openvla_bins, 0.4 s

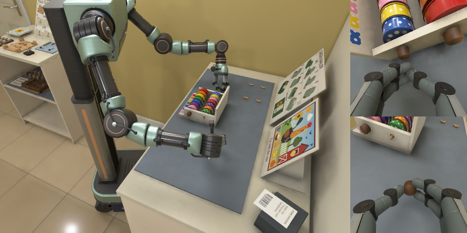R 163 99 982, 19 2 98, 98 -8 -19, 12, tips 0 -15 145, 12 14 146, -12 15 147. L 252 -146 1286, 0 99 15, -67 -11 74, 0, tips 0 5 145, 12 -4 146, -12 -5 146. Base. Camera 782, 0 -76 -66

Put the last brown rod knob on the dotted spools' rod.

104 96 172 201 153 154 0 128 128 128 128 128 128 128 128 128 128 128 128 128 128 128 0 128 128 128 128 128 128 128 128 128 128 128 128
